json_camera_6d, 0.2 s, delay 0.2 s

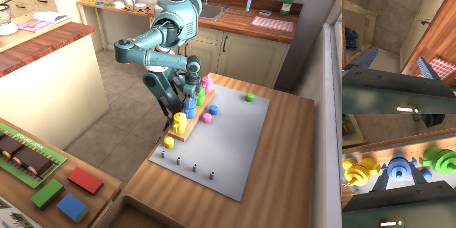R 95 -60 1048, 0 73 68, 41 -62 67, 57. L 538 -753 1486, 0 74 68, 30 -64 70, 110. Base. Camera 791, 0 -74 -68
{"right": {"position": [0.095, -0.060, 1.048], "rotation": [-0.912, -0.283, 0.297, 0.410, -0.621, 0.668], "gripper": 0.057}, "left": {"position": [0.538, -0.753, 1.486], "rotation": [-0.953, -0.208, 0.220, 0.303, -0.644, 0.702], "gripper": 0.110}, "base": [0.000, 0.000, 0.000]}

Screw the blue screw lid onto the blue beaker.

{"right": {"position": [0.095, -0.058, 1.050], "rotation": [-0.881, -0.325, 0.344, 0.473, -0.599, 0.646], "gripper": 0.049}, "left": {"position": [0.539, -0.753, 1.486], "rotation": [-0.953, -0.208, 0.220, 0.302, -0.644, 0.702], "gripper": 0.110}, "base": [0.000, 0.000, 0.000]}
